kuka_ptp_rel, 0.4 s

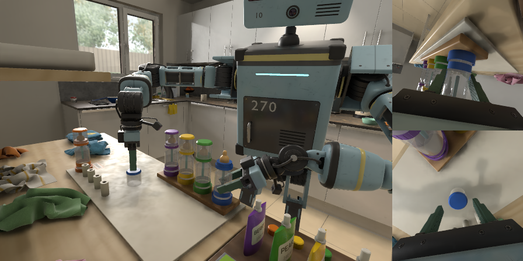R joints 108 66 -109 102 87 -74 80, 446 -391 89, 1 0 -100, 69 73 0, 69. L joints 64 30 -83 115 35 -34 20, 388 -79 75, 29 -81 -51, 95 33 1, 50. Torso joints 490. Base. Camera 907 128 380, -83 -49 -25, -51 86 3

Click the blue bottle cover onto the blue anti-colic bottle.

R: PTP_REL {A1 -1.96, A2 -1.47, A3 -2.41, A4 -1.59, A5 -1.08, A6 3.87, A7 0.27}
L: PTP_REL {A1 -0.16, A2 -0.01, A3 -0.12, A4 -0.23, A5 0.04, A6 0.24, A7 -0.06}
L: GRIP(40.0)
SET_torso({t1 0.9})
